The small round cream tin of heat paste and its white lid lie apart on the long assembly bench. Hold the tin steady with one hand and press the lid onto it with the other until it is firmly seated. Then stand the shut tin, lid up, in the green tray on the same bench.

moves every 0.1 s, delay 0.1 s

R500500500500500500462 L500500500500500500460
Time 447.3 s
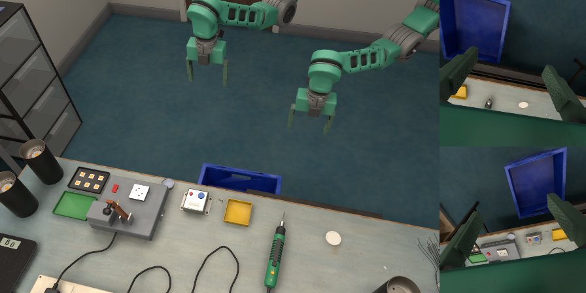C552 R486691462500600500598500478104e547663525 L567711428500600500598500478104e642669483

R499501498500497500500 L501500498500502498460
R497503494500491500500 L502501494499506494460
R494505488500485500500 L502502488497510490500
R491506484500480500500e488506488 L503502485497513487460
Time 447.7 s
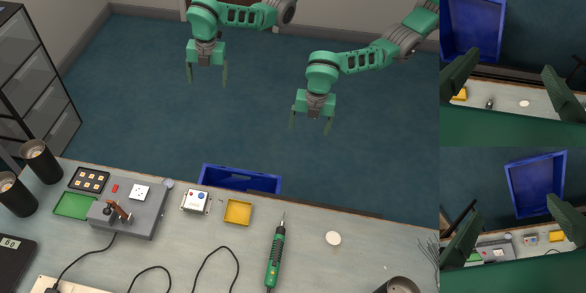C552 R486692461500600500599500487099e546663525 L568712427506600499596494473096e640668482

R490507482500477500500e486508486 L504502482497516485463e488497493
R489507481500475500500 L504501480496518483500
R489508481500473500500 L504501480496518482500
R488509480499473500500 L503501479496518482500e479492491
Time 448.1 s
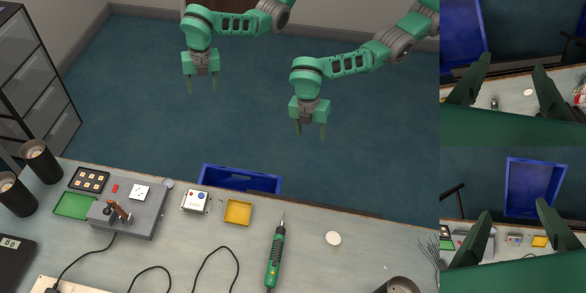C552 R482695453500600501598500521066e541665519 L569713419527596490583472452061e632666477

R489509480499474500500 L503501479496518482500e482492494
R490508480500473500500 L503501478495519482500e483497495
R489508480500473500500e493498492 L503501478495518482500e485505496
R489508480499473501500 L502500478496518482500
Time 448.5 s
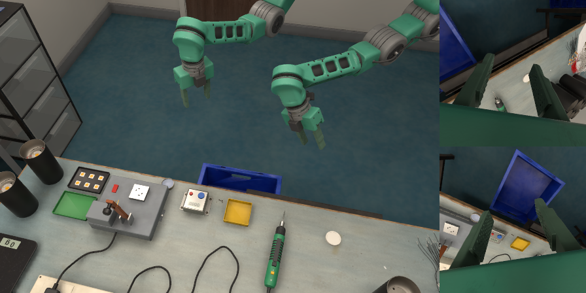C552 R477698445501600501582499557066e536665513 L570713410546585475557450435055e624664474

R489508480499473500500 L502499478496518482500
R489508480500474500500 L501499478496519483500
R489508480500474500500 L501499478496519483500
R489508480500474500500 L500499478495518483500
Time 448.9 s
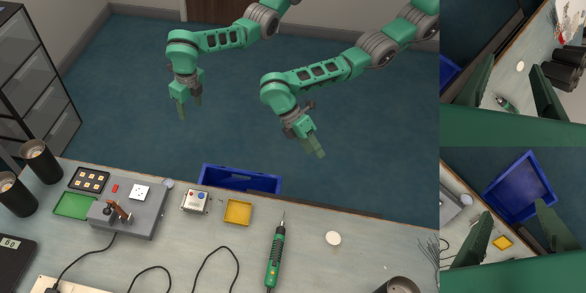C552 R472702436500600501554499584066e531664507 L571713401557570456524435427055e619667473

R489509480499473500500 L500499478495518483500
R489508481499473501500 L499499478496519482500
R490508481499474501500 L499499478496519482500
R489508480500474500500 L498499478495519482500
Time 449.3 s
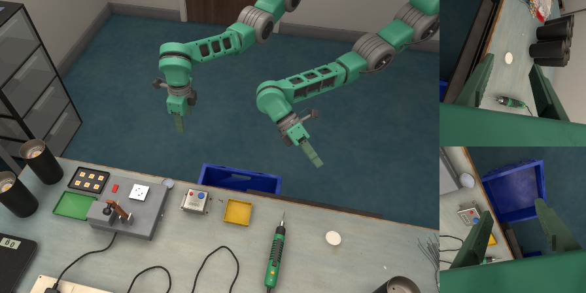C552 R468706428500600500517500598066e526663500 L571712391558552437487430430055e618672473

R488509480500473500500 L497498477495519482500
R489508480499473500500 L496498477496518482500
R489509480499473500500 L497499478496518482500
R489508480500473501500 L497500479496519482500
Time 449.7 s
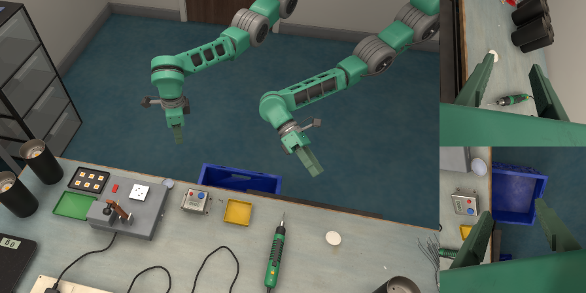C552 R463709420501600500478500598066e521661494 L570712382550533420452434442055e620675475

R489508480500473501500 L496500479496519482500
R490508480499473500500 L495499479495519482500
R489509480499474500500 L494499480495519482500
R488508480500474500500 L494500480496519482500
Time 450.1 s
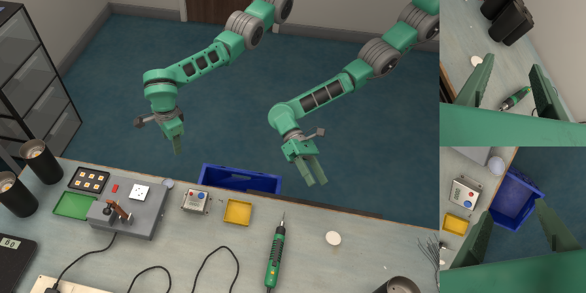C552 R458713411500600500442500582066e516659487 L568712373533517407423448463055e626678476

R489509480500473500500 L494501480496519482500
R489510479499473501500 L494501480496519482500
R490521482499476501500 L494501482496519483500
R492537485500479500500 L494501482495518483500
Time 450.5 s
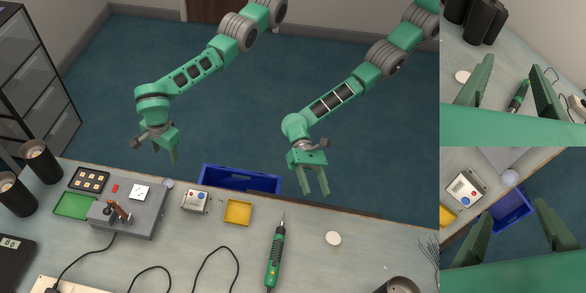C552 R454717402500600500416500554066e511656479 L565712365510506401406469489055e633681478

R494545490500485500500 L494502483496518483500
R497542495 L494502485496516485500
R499534499e498506498 L496502488497513488500
R500525501 L497502491498510490500
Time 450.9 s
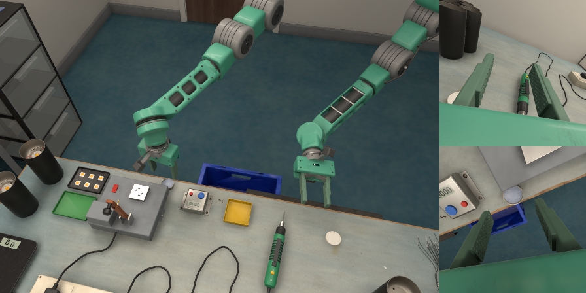C552 R452734399500600501408500538066e507657474 L562713358486500401401492514055e639682479

R500514500 L498501493499507493500
R500506500
L500500500500501500500
hold
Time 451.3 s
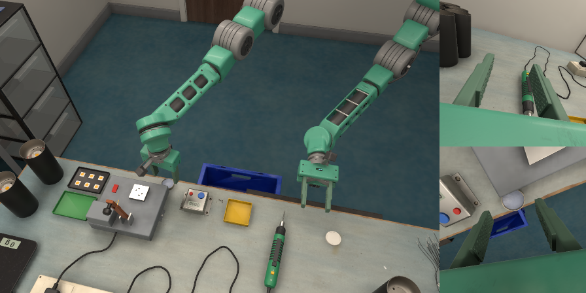C552 R452740399500600500408500539066e507659474 L562713356478501402402501522055e641682479

R500500500500500500490
R500507500
R500518500
R500526500
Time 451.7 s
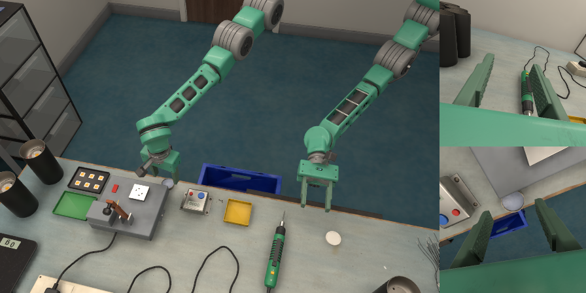C552 R452741399500600500408500539066e507659473 L562713356478500402402500522055e641682479

R500527500
R500520500
R500513500
R499506500
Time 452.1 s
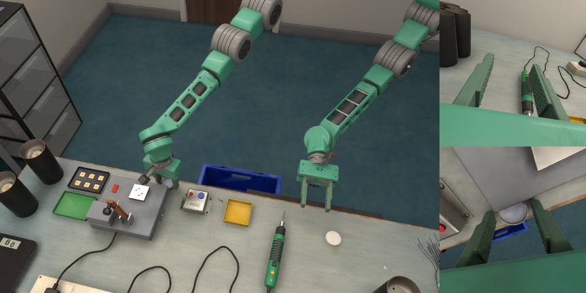C552 R452751399500600500408500539056e506661472 L562713356478500402402500522055e641682479

R500503500
hold
hold
R500499500500500500460
R499499500500500500460
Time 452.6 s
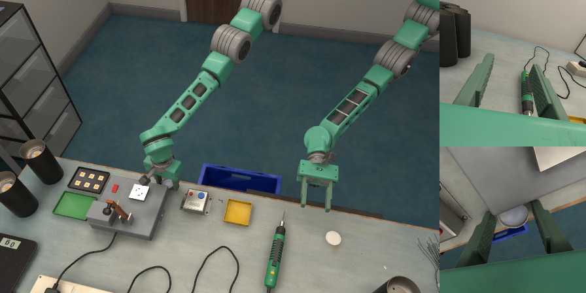C552 R452752399500600500408500539056e505661472 L562713356478500402402500522055e641682479

R499500500500500500460
hold
hold
R500500500500500500460
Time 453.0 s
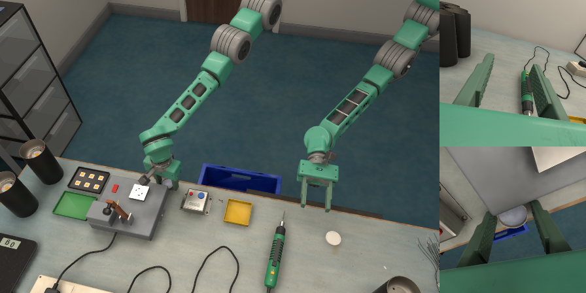C552 R451752399500600500408500539051e505661471 L562713356478500402402500522055e641682479

R500500500500500500460
R500500500500500500490
R500500500500500500490
R500500500500500500490
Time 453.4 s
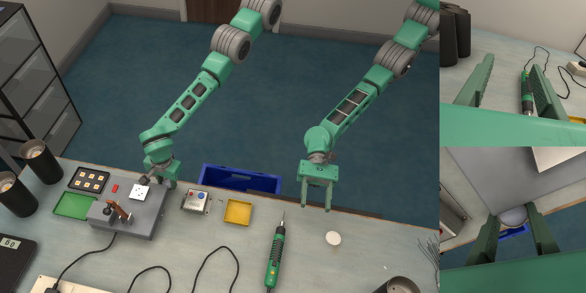C552 R451752399500600500408500539040e505661471 L562713356478500402402500522055e641682479

hold
hold
hold
hold
R501488501
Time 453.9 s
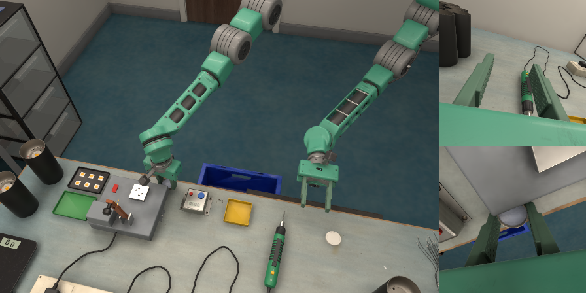C552 R451752399500600500408500539040e505661471 L562713356478500402402500522055e641682479

R502475502
R504462503
R507457504501501500500
R516454500501505500500
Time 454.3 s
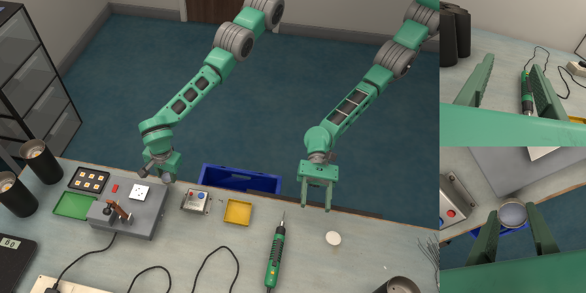C552 R453741400500600500408500539040e508661474 L562713356478500402402500522055e641682479

R528456495501509499500
R541467488500514499500
R550477483500517499500
R554486481501519499500
